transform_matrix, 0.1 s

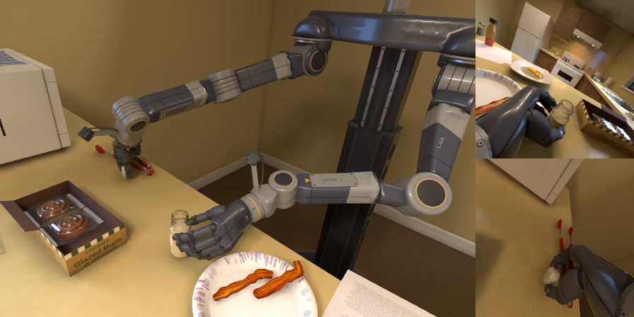R 622 -457 937, -4 1 -100, -26 -96 0, 34, tips 15 24 124, 24 72 126, 7 72 125, -10 41 58, -21 40 53. L 686 -103 970, 56 -74 -38, -82 -56 -11, 36, tips 15 -22 124, 21 -73 125, 4 -72 125, -13 -66 121, -28 -68 109. Camera 964 262 1380, -68 -57 -46, -67 74 6
right matrix: 0.964 -0.262 -0.037 0.622 -0.262 -0.965 0.010 -0.457 -0.039 0.000 -0.999 0.937; gripper: 0.034; thumb: 0.015 0.024 0.124; index: 0.024 0.072 0.126; middle: 0.007 0.072 0.125; ring: -0.010 0.041 0.058; little: -0.021 0.040 0.053
left matrix: 0.134 -0.818 0.559 0.686 -0.367 -0.565 -0.739 -0.103 0.920 -0.106 -0.376 0.970; gripper: 0.036; thumb: 0.015 -0.022 0.124; index: 0.021 -0.073 0.125; middle: 0.004 -0.072 0.125; ring: -0.013 -0.066 0.121; little: -0.028 -0.068 0.109

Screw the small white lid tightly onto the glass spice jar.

right matrix: 0.971 -0.237 -0.013 0.622 -0.237 -0.971 0.014 -0.456 -0.016 -0.010 -1.000 0.943; gripper: 0.019; thumb: 0.016 0.038 0.121; index: 0.023 0.064 0.124; middle: 0.006 0.065 0.123; ring: -0.010 0.041 0.057; little: -0.021 0.041 0.052
left matrix: 0.133 -0.818 0.559 0.687 -0.368 -0.565 -0.739 -0.103 0.920 -0.107 -0.376 0.969; gripper: 0.021; thumb: 0.015 -0.051 0.115; index: 0.020 -0.055 0.120; middle: 0.004 -0.062 0.122; ring: -0.012 -0.064 0.121
